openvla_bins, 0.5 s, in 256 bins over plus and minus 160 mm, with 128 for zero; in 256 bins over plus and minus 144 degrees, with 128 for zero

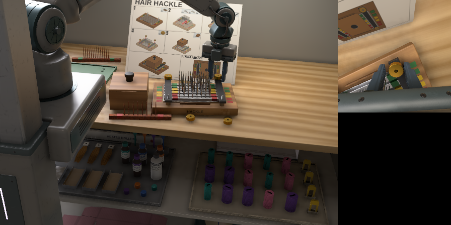R 170 -127 1550, -2 87 49, 93 20 -31, 36. Base. Camera 716, 2 -87 -49

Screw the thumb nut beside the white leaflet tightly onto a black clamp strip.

128 128 128 129 99 111 82 128 128 128
